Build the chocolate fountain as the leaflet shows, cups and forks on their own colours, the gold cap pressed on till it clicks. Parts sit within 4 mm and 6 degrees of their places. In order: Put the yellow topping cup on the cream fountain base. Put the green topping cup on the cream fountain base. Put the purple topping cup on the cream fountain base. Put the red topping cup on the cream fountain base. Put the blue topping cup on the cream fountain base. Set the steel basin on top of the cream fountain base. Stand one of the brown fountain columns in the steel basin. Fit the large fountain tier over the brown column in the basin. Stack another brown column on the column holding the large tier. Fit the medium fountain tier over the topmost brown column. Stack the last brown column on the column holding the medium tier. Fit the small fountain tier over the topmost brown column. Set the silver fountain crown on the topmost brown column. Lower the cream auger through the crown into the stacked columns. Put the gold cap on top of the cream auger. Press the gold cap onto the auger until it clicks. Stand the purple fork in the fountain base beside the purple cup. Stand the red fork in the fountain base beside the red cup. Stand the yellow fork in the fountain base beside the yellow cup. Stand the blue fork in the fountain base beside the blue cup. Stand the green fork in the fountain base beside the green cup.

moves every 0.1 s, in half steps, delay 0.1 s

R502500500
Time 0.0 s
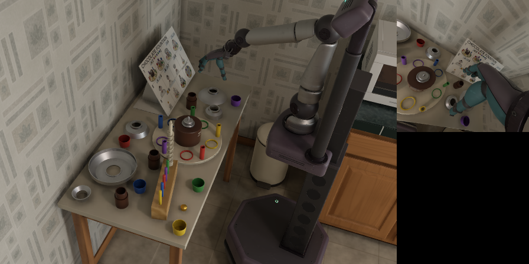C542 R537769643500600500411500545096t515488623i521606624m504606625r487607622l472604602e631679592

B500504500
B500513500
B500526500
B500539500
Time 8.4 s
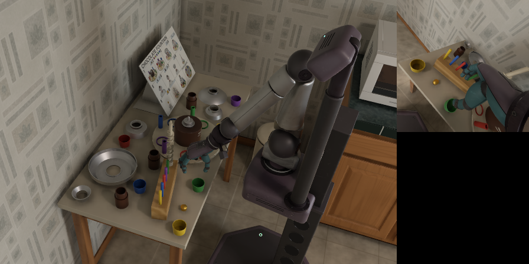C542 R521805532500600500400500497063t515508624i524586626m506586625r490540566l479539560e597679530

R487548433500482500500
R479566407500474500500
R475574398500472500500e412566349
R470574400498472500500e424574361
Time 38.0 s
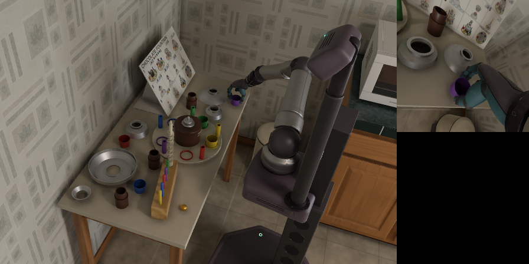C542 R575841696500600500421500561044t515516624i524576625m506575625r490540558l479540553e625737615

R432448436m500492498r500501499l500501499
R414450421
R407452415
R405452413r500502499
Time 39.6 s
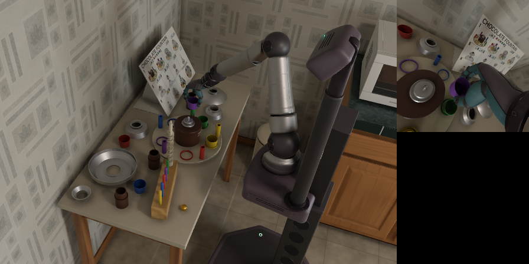C542 R516808642500600499421500561044t515516624i524575625m506575625r490543556l478542551e585695584

R405462413
R403474411500498502500
R407500413
R414536419
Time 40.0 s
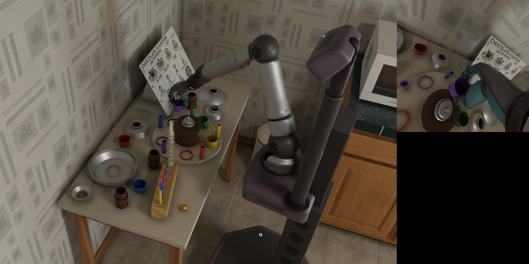C542 R497801625499600499420500561044t515516624i524575625m506575625r490543556l478542551e570691567

R430574435
R451604455
R472618475
R490622488
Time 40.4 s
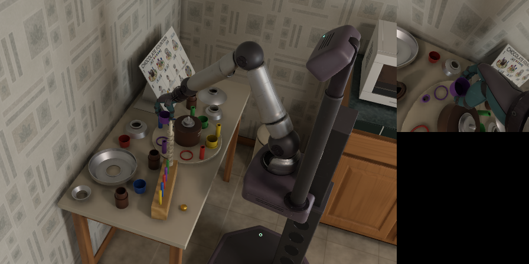C542 R486812615499600499420500560044t515516624i524575625m506575625r490543556l478542551e559695565

R499610496
R504590499
R502562498
R502532498500500500500
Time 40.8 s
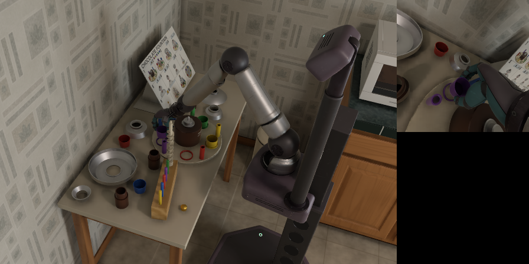C542 R485831614499600499420500560044t515516624i524575625m506575625r490543556l478542551e549706573

hold
hold
hold
hold
hold
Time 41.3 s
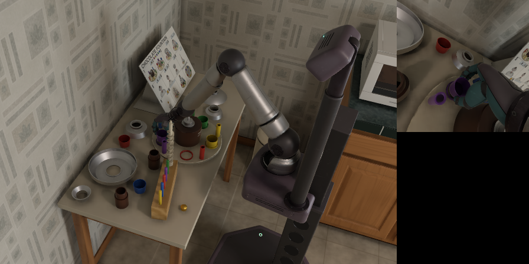C542 R485835613500600499420500560044t515516624i524575625m506575625r490543556l478542551e548708574

R504498501
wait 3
R502506502
R502514502
R502522502502500500500
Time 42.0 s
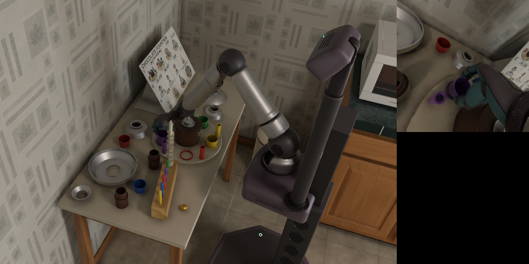C542 R485836614499600499420500560044t515516624i524575625m506575625r490543556l478542551e548709575

R502522500
R502516500
hold
R502500500
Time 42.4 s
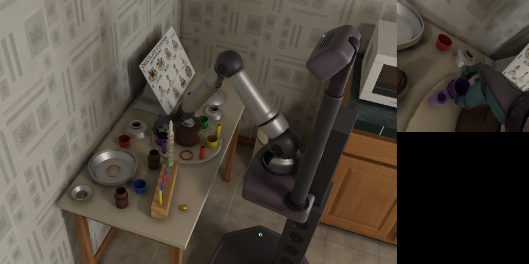C542 R485839614500600500420500560044t515516624i524575625m506575625r490543556l478542551e546711576

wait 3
Rt500511498i500495499m499494499
Rt500504500i500498500m500498500
Rt500499500i500501500m500501500
Rt500497500i500503500m501503500
Rt500495500i500505500m500505500
Rt500493500i500508500m500508500r500498504l500499501
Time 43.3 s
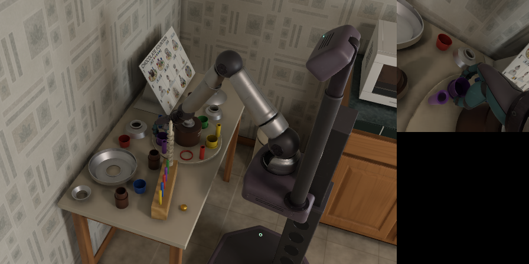C542 R485840614499600500420500560049t515513624i524578625m506578625r490543556l478542551e546711576

Rt500496500i500506500m500506500l501498505
Rr500498507l500499504
Rr500500504l500499503
Rr500500502l500500502
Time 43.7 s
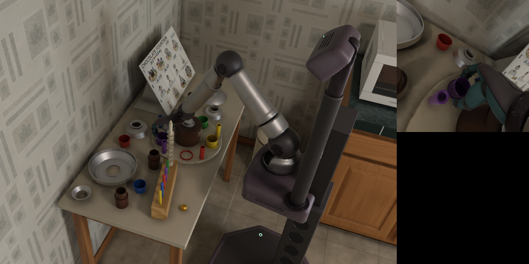C542 R485840614499600500420500560060t515509624i524584625m506584625r490541561l478540555e546711576

Rt500501500r500500502
Rl500500502
Rr500500502
Rr500500502l500500502
R502496500
R502480500
R500458500r500499501l501500501
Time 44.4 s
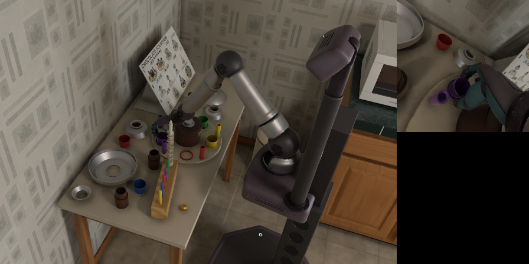C542 R485840614499600500420500560060t515509624i524584625m506584625r490541565l478540558e546711576

R490432498
R474420496t500498500i500502500m500502500l501499501
R442432492500490500500
R413456489500478500500
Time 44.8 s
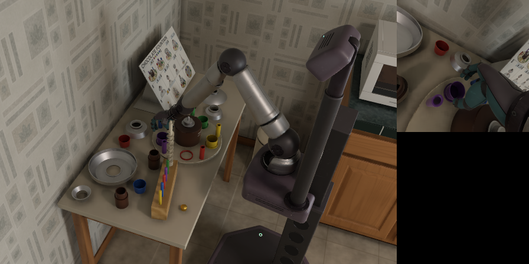C542 R483830614499600500420499560060t515509624i524585625m506585625r490540566l479539559e549706571

R390482490500470498500
R380498490500470500500
R376504487500470500500
R379508486500472500500e450568518
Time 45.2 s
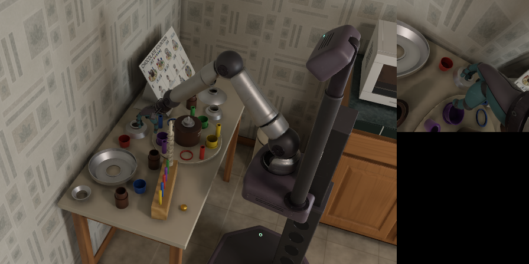C542 R463825612500600500411500546063t515508624i524586625m506586625r490540566l479539560e543712572

R389512487500472500500e451570516
R405520488500476502500
R434530493500484502500
R464538496
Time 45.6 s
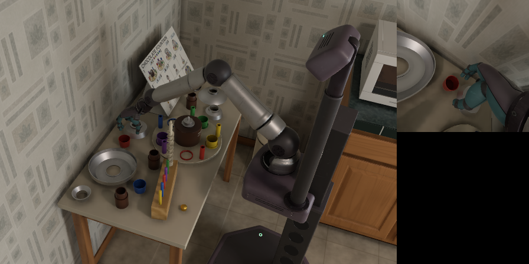C542 R444828609501600500405501532063t515508624i524586625m506586625r490540566l479539560e535724574

R486530498
hold
hold
hold
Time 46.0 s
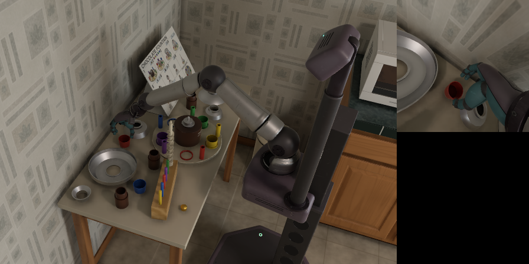C542 R441833609500600500405500530063t515508624i524586625m506586625r490540566l479539560e533727575

hold
R504518501
R504534501
R506548501
R504544501502498502500
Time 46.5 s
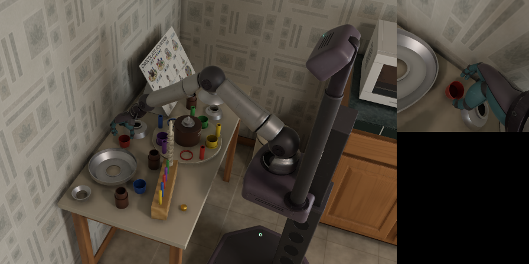C542 R441835609500600500405500530063t515508624i524586625m506586625r490540566l479539560e532729576

R506532501
R504518499
R502506498
R502502498
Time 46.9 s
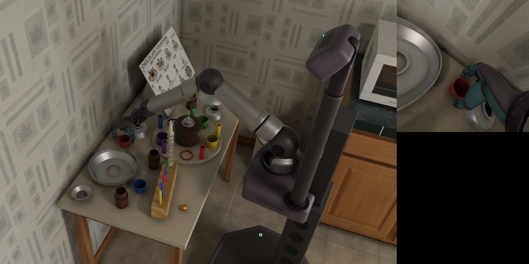C542 R442842609499600500404499529063t515508624i524586625m506586625r490540566l479539560e531733578

hold
Rt500505500i500495500m500495500
hold
Rt500505500i500495500m500495500
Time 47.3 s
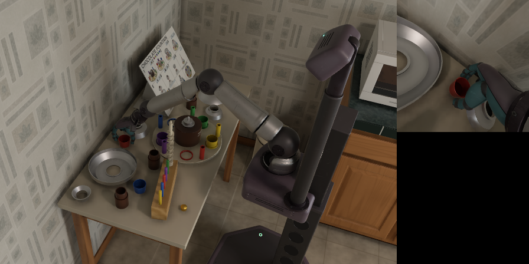C542 R442842609499600501404499529059t515510624i524584625m506584625r490540566l479539560e531733578

Rt500504500i500495500m500495500
Rt500504500i500495500m500495500
Rt500504500i500495500m500495500
Rt500504500i500495500m500495500
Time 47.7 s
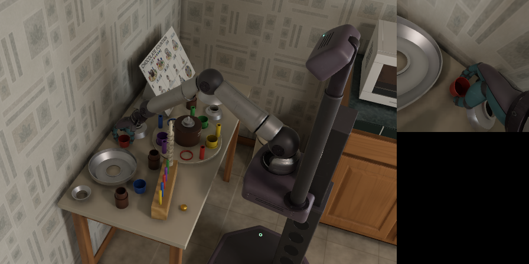C542 R442842609499600500404499529048t515514624i524578625m506578625r490540566l479539560e531733578

Rt499500500i499500500m500499500
Rt500506499i499498499m500498499r500500499l500500499
Rt501512498i499496499m500496498r500500497l500500498
Rt501515498i500493499m500494498l501500497
Rr500500497
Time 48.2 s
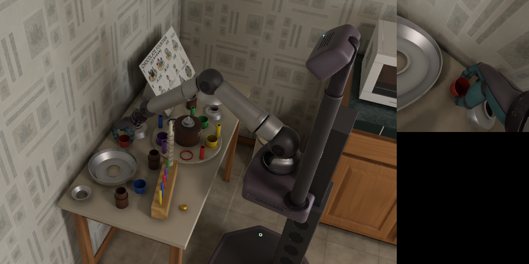C542 R442842609499600500404499529046t515516624i523577625m506576625r490540565l479539559e531733578

Rt501514498i500492499m500492498r500500497l501500497
Ri499492499r500500497
Rr500500497l500500498
Rr500500497l500500498
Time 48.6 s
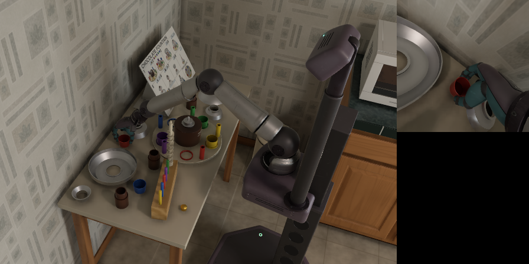C542 R442842609499600500404499529045t515516624i524576625m507576625r491540561l480539555e531733578

hold
Rm499493499r499501497l500501498
R502486500
R502466500
R512440498r500501499l500501499
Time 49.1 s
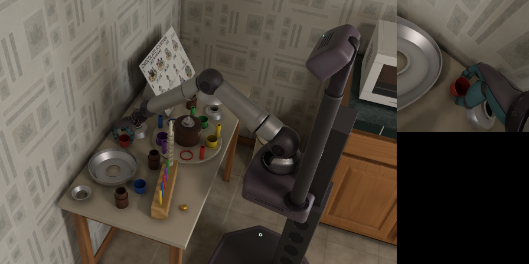C542 R442841609499600500404499529044t515516624i524576625m506576625r490540558l479540552e532733578

R532420493500498500500
R555420489498490500500
R572434484498476500500r500502499l500501499
R590452481500462500500
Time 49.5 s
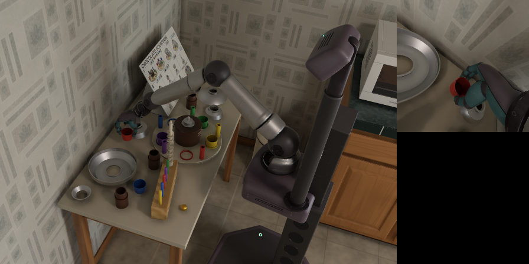C542 R449828607499600500403499524044t515516624i524576625m506576625r490541557l478541552e540720579

R608458476500456500500
R622458472500454500500
R629458469498454500500
R629460469498454500500
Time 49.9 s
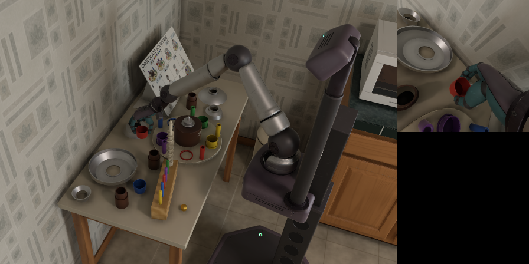C542 R466822604499600501400499502044t515516624i524576625m506576625r490543556l478542551e556713589

R629460469498454500500
R627462471498454500500
R623466470498454500500
R612474474498454500500
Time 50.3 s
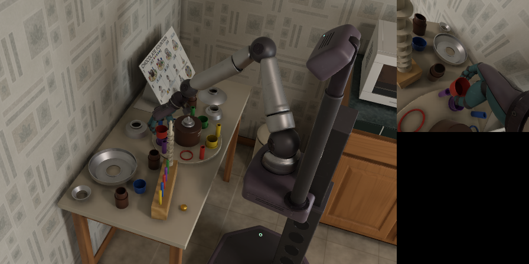C542 R487815599499600500403499475044t515516624i524576625m506576625r490543556l478542551e578708598

R595486477498452500500
R585508480498458498500
R582536481498470498500
R576564482498482500500
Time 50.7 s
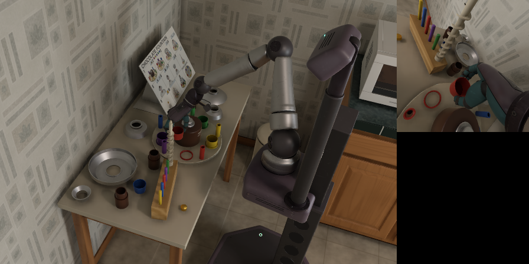C542 R504814595500600500413500450044t515516624i524576625m506576625r490543556l478542551e595708602

R559590486500492500500t500514498
R536596490
R517588493
R509562495
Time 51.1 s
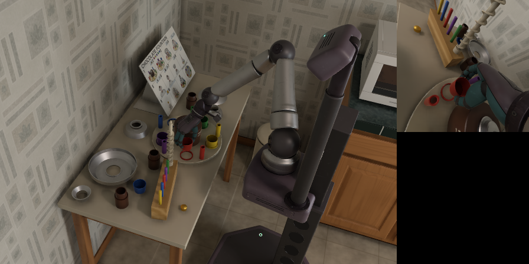C542 R513829593500600500416500446044t515516624i524576625m506576625r490543556l478542551e599716608

hold
R502510498
hold
hold
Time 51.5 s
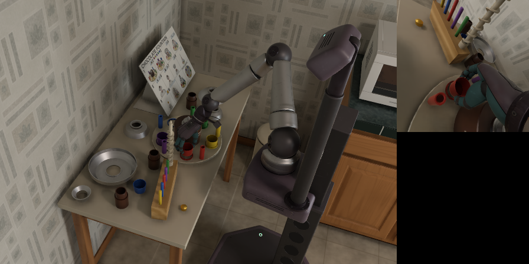C542 R514835593500600500416500446044t515516624i524576625m506576625r490543556l478542551e598721611

hold
R500506500
R500514500502500502500
R500524500
R500528500
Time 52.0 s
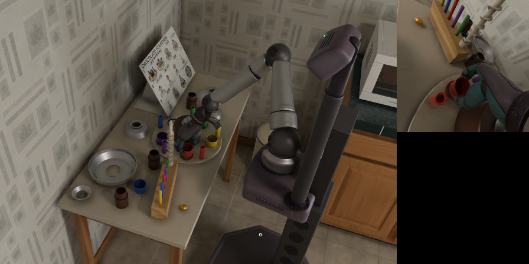C542 R513837593499600500416499446044t515516624i524576625m506576625r490543556l478542551e597723612

hold
R500510498
hold
hold
hold
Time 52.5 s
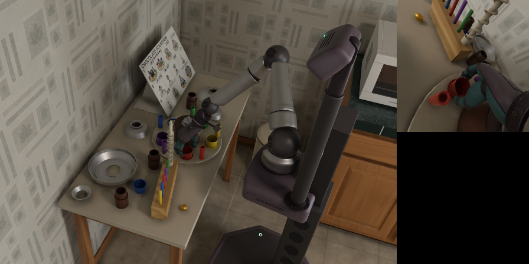C542 R513840593499600500416499446045t515515624i524576625m506576625r490543556l478542551e596725614

Rt500511499i500495500m500495499
Rt500504500i500498500m500498500
Rt500499500i500501500m500501500
Rt500497500i500503500m500503500
Rt500495500i500505500m500505500
Rt500493500i500507500m500508500r500500503l500499504
Rt500496500m500506500r500499504l500499503
Rr500498507l501498506
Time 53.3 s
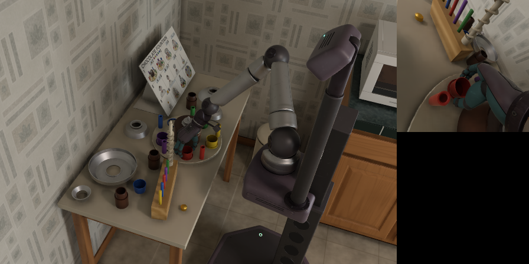C542 R513840593499600500416499446059t515509624i524583625m506584625r490542559l478541554e596725614

Rr500499504l500499503
Rr499500504l500500503
Rr500500502l500500502
Rr500500502
Rr500500502
Rr500500502l501500501
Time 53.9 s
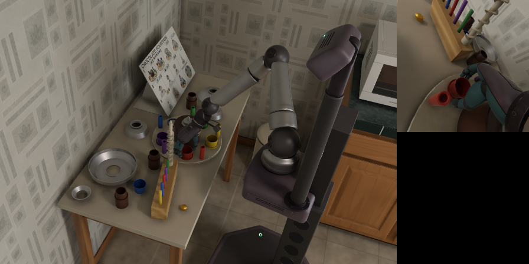C542 R513840593499600500416499446060t515509624i524584625m506584625r490541565l478539558e596725614

R502496498r500499501
R502476498
R500452498
R494418497
R485396493t500499500i500502500m501502500
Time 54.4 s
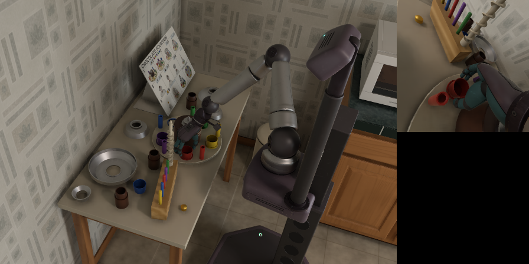C542 R513836593499600500416499446060t515509624i524584625m506584625r490540566l479540559e597722612

R464384486502504498500e490416438
R441386476504506499500e467416430
R415402465507512497500
R397420458509516495500
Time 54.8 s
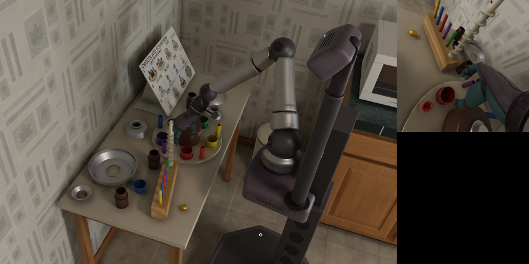C542 R508818591500600502415501447063t515508624i524586625m507586625r490540566l479540559e597709603

R385438448509518493500
R382448440509518493500
R389452425511518494500
R401454412511518494500
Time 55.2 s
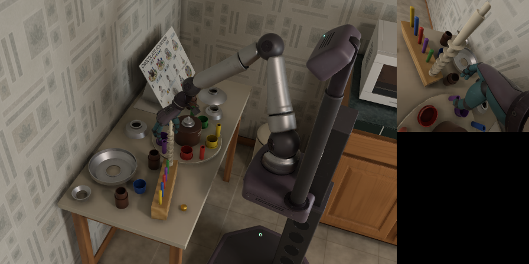C542 R489806583504600506410506456063t515508624i524586625m507586625r490540566l479540559e581699589

R418454395511518496500
R432456383511518496500
R446464375511518496500
R455480371511520494500
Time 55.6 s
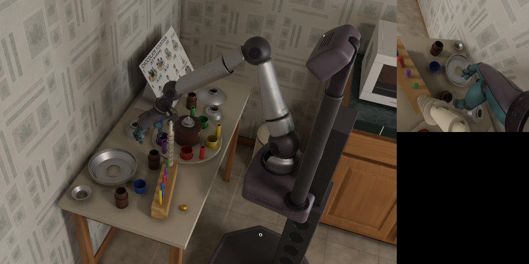C542 R473798564509599513406513468063t515508624i524586625m507586625r490540566l479540559e564692564

R463520382509516495500
R470562400509512497500
R482602436
R492624466
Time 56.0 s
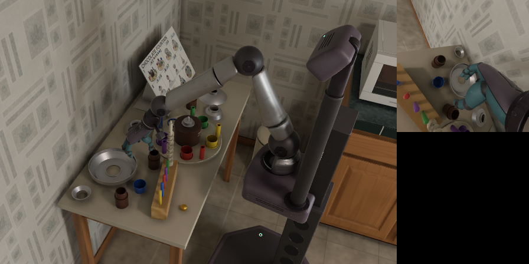C542 R466803545513598517404517477063t515508624i524586625m507586625r490540566l479540559e554694548

R500630488500502500500
R503626496
R504606499
R504582501
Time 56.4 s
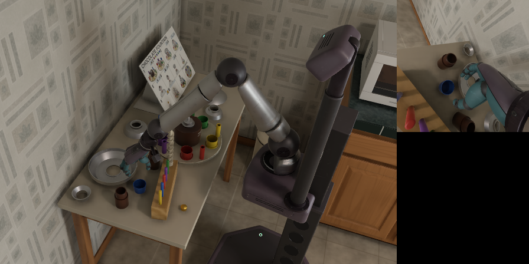C542 R465822542514597518404518479063t515508624i524586625m507586625r490540566l479540559e544701546

R504548503
hold
hold
hold
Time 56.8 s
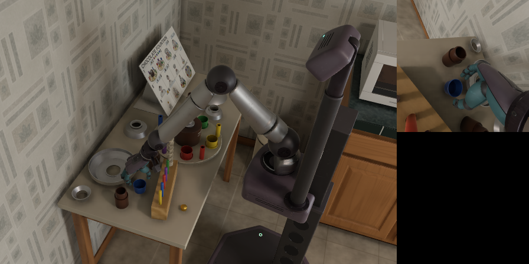C542 R466833542514597518404517479063t515508624i524586625m507586625r490540566l479540559e538707545

R502516500
R502532500
R504546501
R504544501
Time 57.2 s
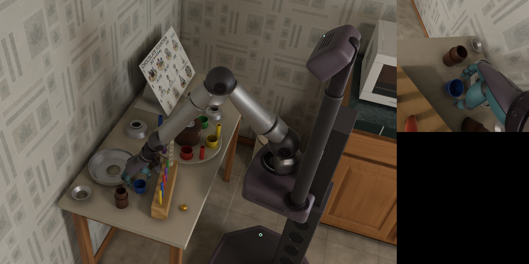C542 R466837542514597518404517478063t515508624i524586625m507586625r490540566l479540559e535709544

R504532501
hold
R502506500
hold
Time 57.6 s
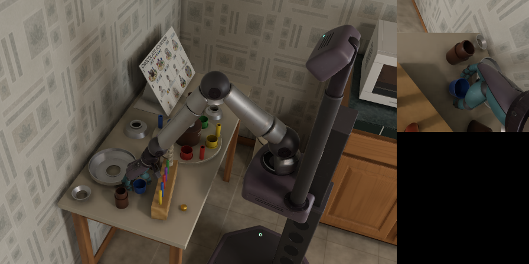C542 R466842542514597518404517479063t515508624i524586625m507586625r490540566l479540559e533712543

hold
Rt500505500i500495500m500495500
hold
Rt500505500i500495500m500495500
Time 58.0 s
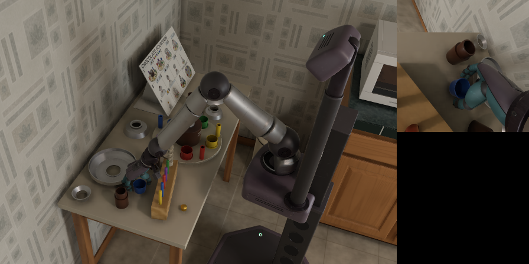C542 R466842542514597518404517479062t515509624i524585625m507586625r490540566l479540559e533712543

Rt500504500i500495500m500495500
Rt500504500i500495500m500495500
Rt500504500i500495500m500495500
Rt500499500i499500500m500495500
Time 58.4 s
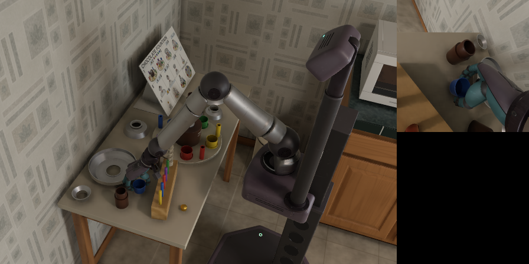C542 R466842542514597518404517479049t515514624i524578625m507579625r490540566l479540559e533712543

Rt500502500i500499500m500499500
Rt501508499i499497500m500497499r500500499l500500499
Rt501515498i500494499m499496498r500500497l500500497
Rt501515498i499493499m499494498
